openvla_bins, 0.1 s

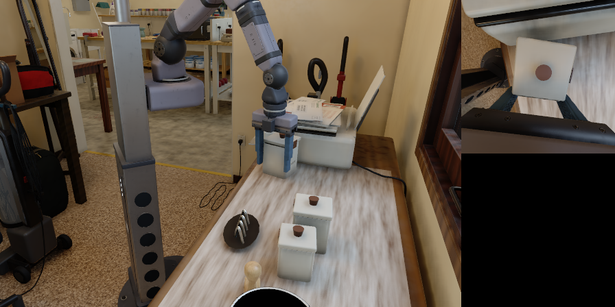R 133 31 1064, 3 90 44, 81 23 -54, 84. Camera 1232, 0 -92 -40

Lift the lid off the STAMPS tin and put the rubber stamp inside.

128 128 128 128 128 128 216
